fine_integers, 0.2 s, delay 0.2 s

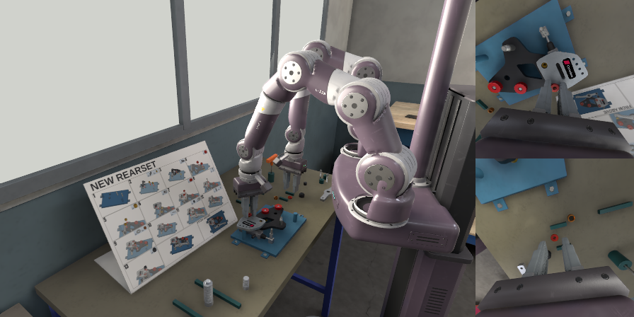R 287 -213 51, 0 0 -100, 91 -42 0, 30. L 400 34 74, 0 0 -100, 82 57 0, 17. Base. Camera 228 864 623, 23 -89 -39, -97 -25 0
28706,-21341,5086,-26458,-16915,-8,2990,39982,3428,7369,-14555,-27829,40,1656,0,0,0

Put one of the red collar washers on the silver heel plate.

28700,-21346,5085,-26449,-16939,-17,2990,39968,3429,6938,-14563,-27844,45,0,-4,1,0
